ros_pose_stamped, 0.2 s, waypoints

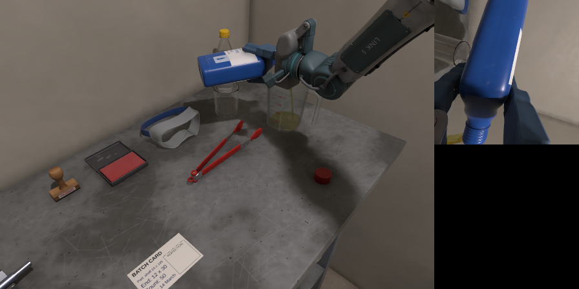R 833 -329 237, 99 -10 -7, 8 1 100, 64. Camera 357 268 548, 55 -54 -63, -72 -70 -3
pose: {position: {x: 0.8331, y: -0.3287, z: 0.2371}, orientation: {x: 0.539, y: 0.497, z: 0.452, w: 0.508}}
gripper: {position: 0.0635}

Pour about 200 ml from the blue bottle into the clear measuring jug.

pose: {position: {x: 0.8333, y: -0.3288, z: 0.2384}, orientation: {x: 0.539, y: 0.494, z: 0.455, w: 0.508}}
gripper: {position: 0.0542}
